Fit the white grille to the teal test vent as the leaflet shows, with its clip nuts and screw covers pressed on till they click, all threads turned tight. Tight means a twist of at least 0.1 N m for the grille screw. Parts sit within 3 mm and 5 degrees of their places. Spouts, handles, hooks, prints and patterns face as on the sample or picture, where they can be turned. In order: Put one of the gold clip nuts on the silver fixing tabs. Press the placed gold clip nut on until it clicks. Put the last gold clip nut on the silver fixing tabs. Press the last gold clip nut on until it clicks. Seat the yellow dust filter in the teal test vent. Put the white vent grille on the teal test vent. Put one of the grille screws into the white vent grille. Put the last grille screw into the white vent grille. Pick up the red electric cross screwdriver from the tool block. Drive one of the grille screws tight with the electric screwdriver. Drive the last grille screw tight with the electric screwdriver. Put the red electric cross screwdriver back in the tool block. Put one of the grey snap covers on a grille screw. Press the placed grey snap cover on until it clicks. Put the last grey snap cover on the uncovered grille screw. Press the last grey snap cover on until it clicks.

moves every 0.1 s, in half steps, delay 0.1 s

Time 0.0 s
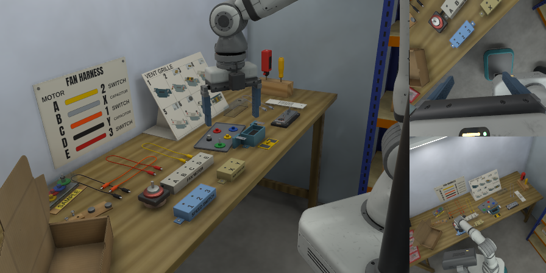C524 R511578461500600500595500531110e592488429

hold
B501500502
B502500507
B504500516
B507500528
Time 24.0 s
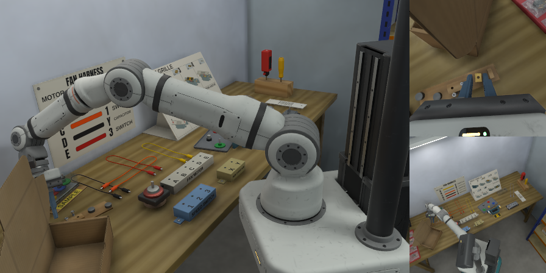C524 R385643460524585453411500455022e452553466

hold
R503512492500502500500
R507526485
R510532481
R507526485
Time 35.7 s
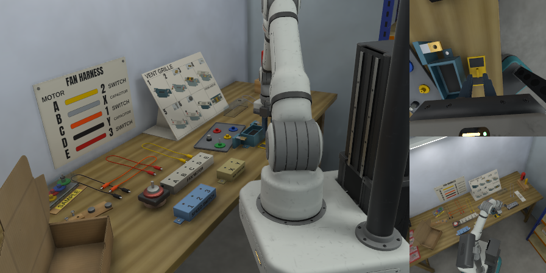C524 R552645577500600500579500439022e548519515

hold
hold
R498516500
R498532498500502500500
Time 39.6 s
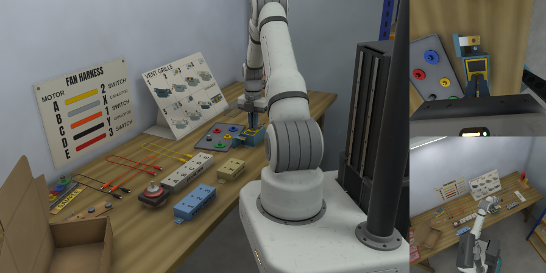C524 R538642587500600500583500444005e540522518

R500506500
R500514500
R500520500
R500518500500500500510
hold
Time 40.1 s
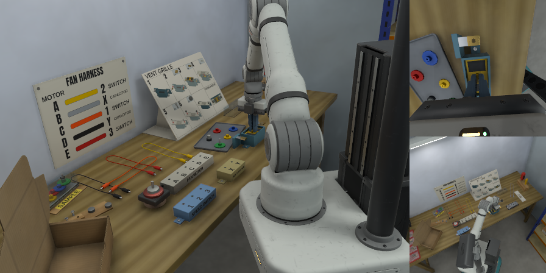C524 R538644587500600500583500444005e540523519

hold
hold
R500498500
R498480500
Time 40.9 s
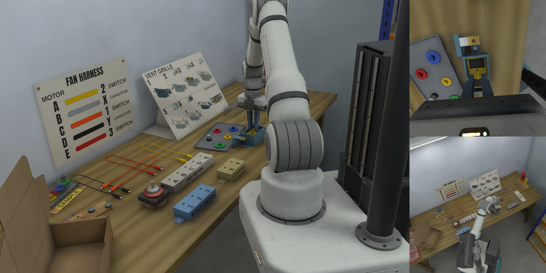C524 R539638586500600500581500441015e540520516

R543436445500530500540
R558456427498530500540
R567470415498530500540
R572478408500530500540
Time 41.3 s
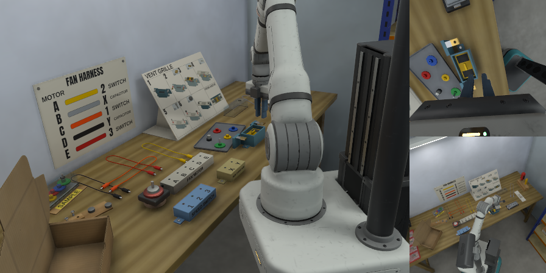C524 R546625576500600500567500426022e544509504

R572482406500530500540
R572486408500530500536
R570490411498530500500
R561492421498526500500
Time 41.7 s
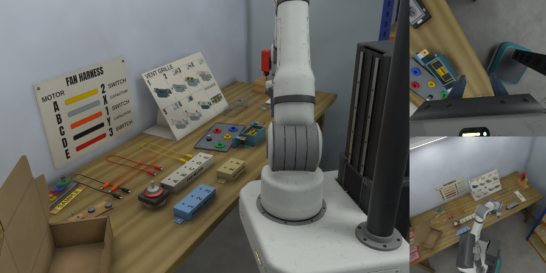C524 R561621558500600501550501414058e550500490

R547494438498520498500
R527498466
R509500489
R500500500500500500500
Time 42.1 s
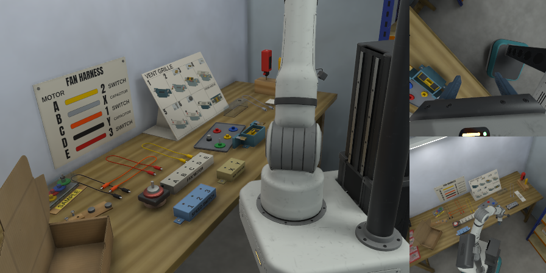C524 R570620545500600500537500407076e553496482

hold
hold
B500500502
B500500507
B500500516
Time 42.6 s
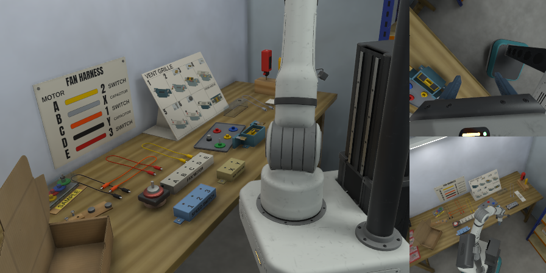C524 R570620545500600500537500407076e553496482

B500500527
B500500539
B500499549
B500499560
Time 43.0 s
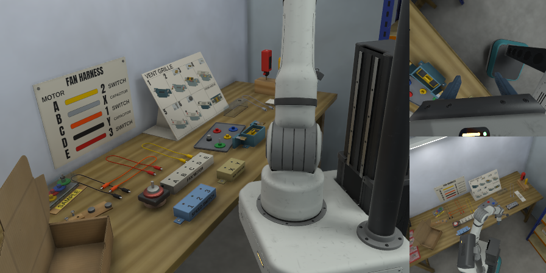C524 R566620545500600500541500409076e552496481

R498500500 B499498570
B500497579
B500497587
B500495596
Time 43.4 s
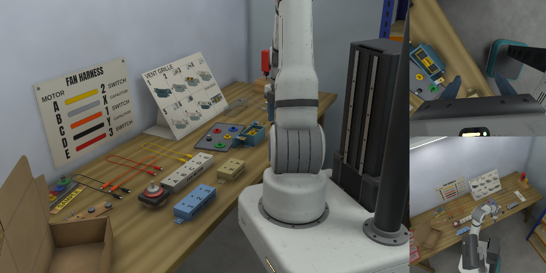C524 R553620544500600500553500415076e547496480

R498500500 B499494603
B500493608
B500492611
B499488610
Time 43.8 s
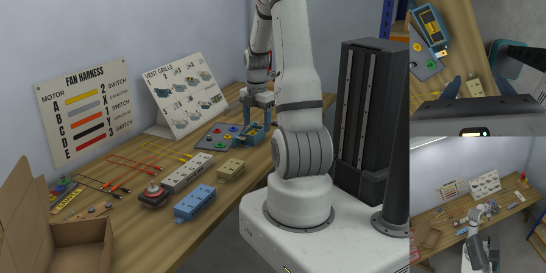C524 R533620540500600500569500428076e541496475

B500488613
B502488616
B501483612
B500481607
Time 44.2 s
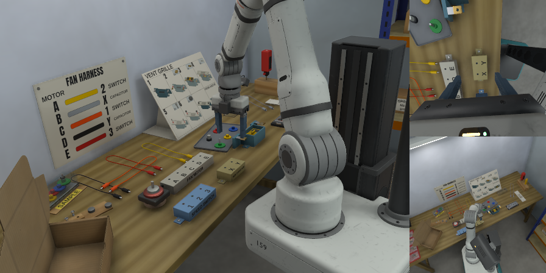C524 R511620528500600500585500448076e535496468

R500502504 B504485605
B503480604
B501475594
B504479591
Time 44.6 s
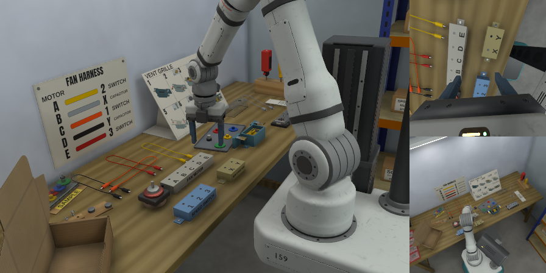C524 R492619513500600501596500472076e530496462

B503476591
B499471578
B500473573
B500474572
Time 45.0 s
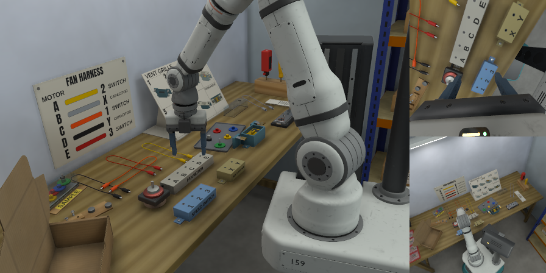C524 R479620499500600500600500492076e528496455

R504496496 B498470562
B497470558
B496470553
B494469540
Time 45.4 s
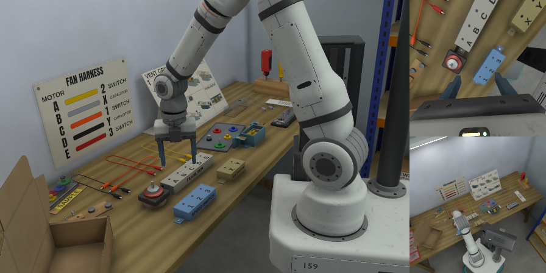C524 R473620486500600500600500506076e528496449

B494468521
R500502504 B496469508
B494469500
B488468489
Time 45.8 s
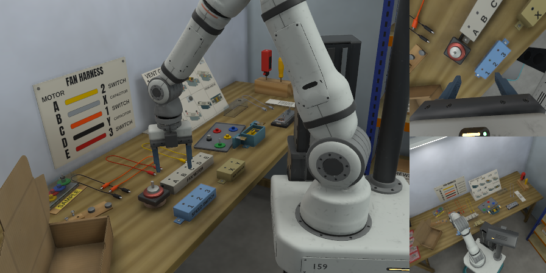C524 R471620479500600500599500514076e528496447

R498502504 B481469471
R502500504 B474470449
B467472428
R500500502500502500500 B460474410
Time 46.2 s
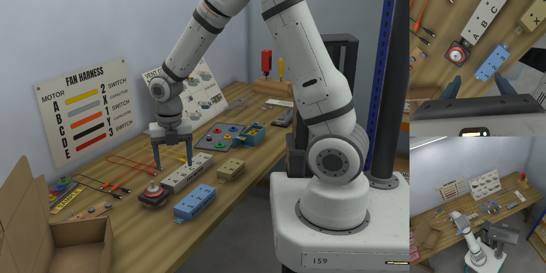C524 R471620485500600500599500514076e528496453

R502500504 B455476395
R502500504 B451478383
B448481374
R502500502 B445485368
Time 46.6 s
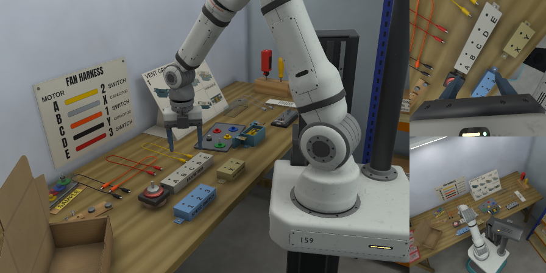C524 R479620513500600500600500500076e532496474

B445488363
R500500500 B445491363
B446495366
B450498370
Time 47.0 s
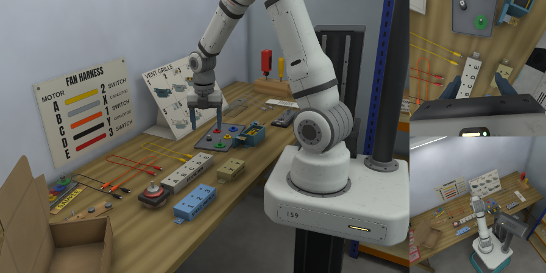C524 R497620549500600500598500480076e540496500

B455500377
B460504395
B466507416
R500500498 B475508436
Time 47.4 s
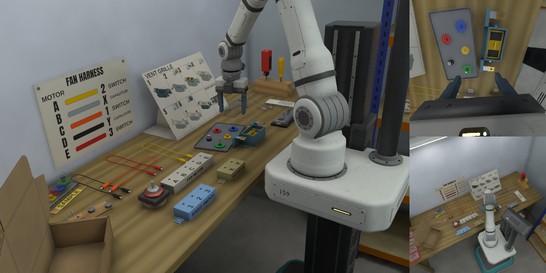C524 R522620582500600500590500457076e552496524

R494500498 B483511464
R498498496 B491514489
R496498496500498500500
hold
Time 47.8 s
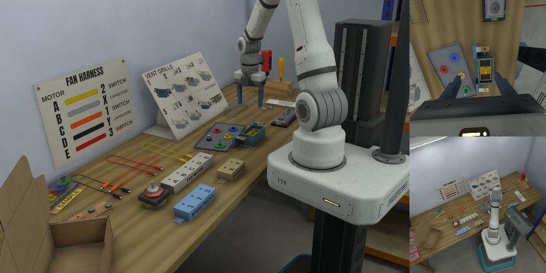C524 R537620596500600500584500446076e559496535

hold
R502500500
hold
hold
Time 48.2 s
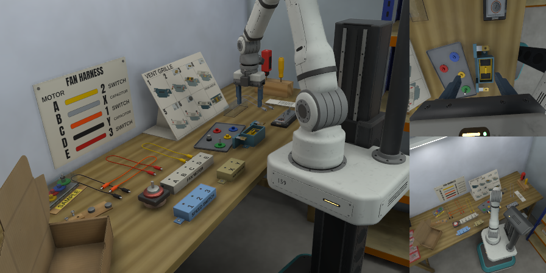C524 R536620595500600500585500447076e559496534

hold
hold
R514502523500490500500 B500500500
R532504551500476500500
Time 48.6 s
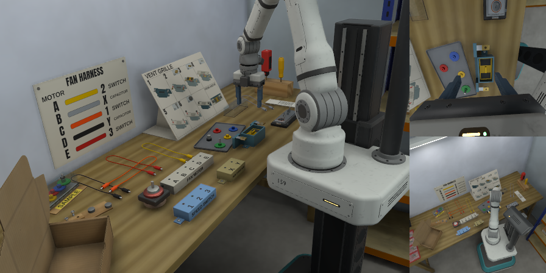C524 R535620595500600500585500447076e558496534

R549506582500462500500
R564506604500454500500
R573508616500448500500
R573508616500446498500
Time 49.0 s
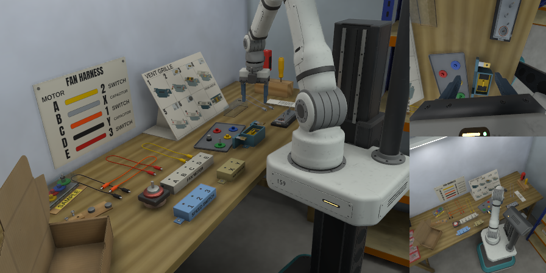C524 R544621609500600500595500468076e561500543

R573512618502444498500
R574514621502444500500
R575518619502446500500
R573520618500446500500
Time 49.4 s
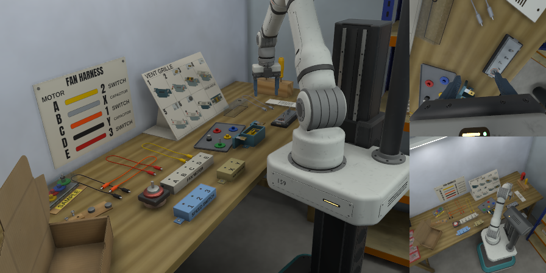C524 R559623633500600499600500506076e567510559

R573524618500444498500
R573526618502444498500
R571528616502446498500
R569530614502446500500
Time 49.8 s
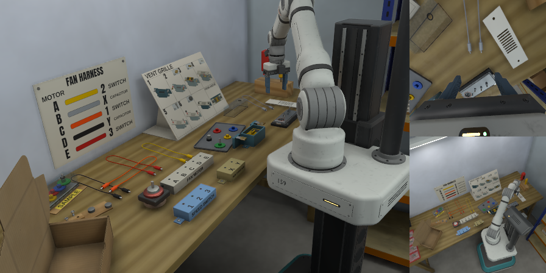C524 R574628657500600499590500543076e573527576

R560546599502444500500
R548564578502446500500
R526570546502456498500
R510564523502466498500
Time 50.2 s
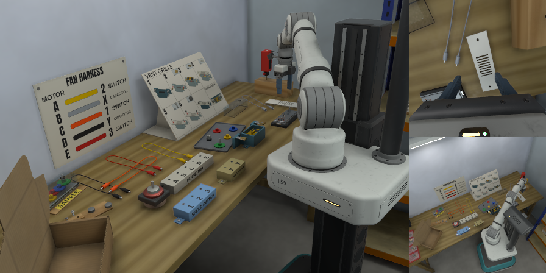C524 R587636677500600499568501574076e580551589

R502538506
R500516500500494500500
hold
hold
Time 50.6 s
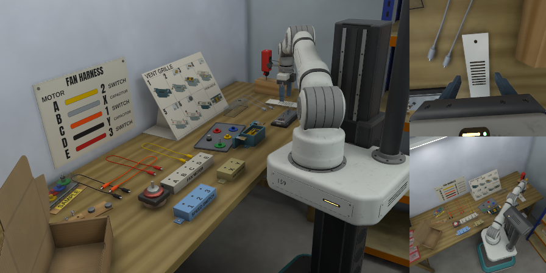C524 R588645680500600499555500583076e581560592

R500498502502500500500
hold
hold
R502516498
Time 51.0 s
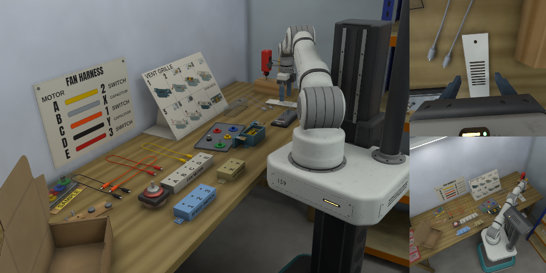C524 R588645680500600500555500583076e581560592

R504532498500502500500
R504540498
R500532498
R498518498
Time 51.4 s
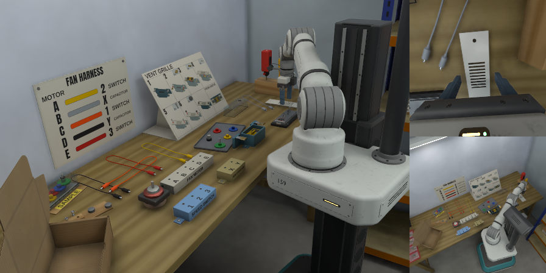C524 R589650680500600500556500583076e581562593

hold
R500502500
R500500500500500500460
R500500500500500500460
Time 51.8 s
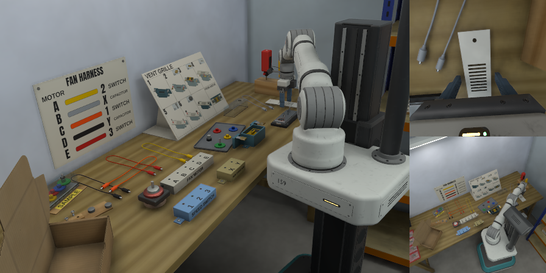C524 R589653680500600500556500583076e581563593

R500498500500500500460
R500500500500500500460
R500500500500500500460
R500500500500500500490
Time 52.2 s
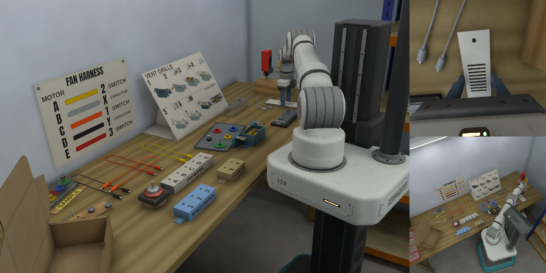C524 R589653680500600500556500583058e581564593

R500500500500500500490
R500500500500500500490
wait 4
R500492500
R500478498500502500500
R498444496500516500500
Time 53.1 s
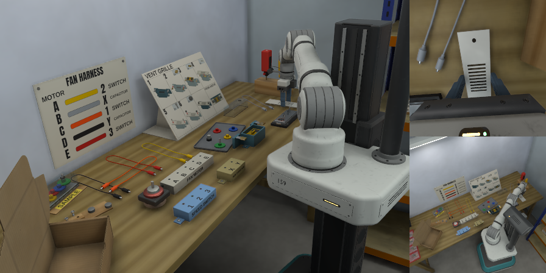C524 R589652680500600500556500583057e581564593

R495414490500532500500
R484404473500542500500
R472418450500546500500
R458444420500546500500
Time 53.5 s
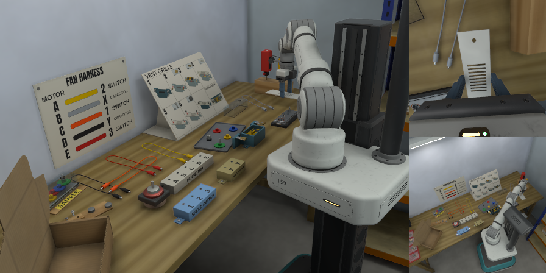C524 R588638678500600500570500571057e580552589

R448466397498546500500
R439480383498546500500
R438486378498548500500
R436490376500548500500
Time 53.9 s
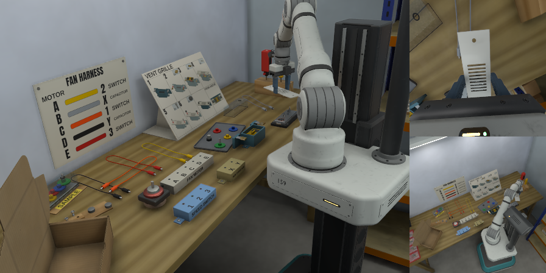C524 R578630659500600500590499545057e575529577

R438494376498548502500
R438496374498548502500
R438500376498546502500
R436502376500546500500
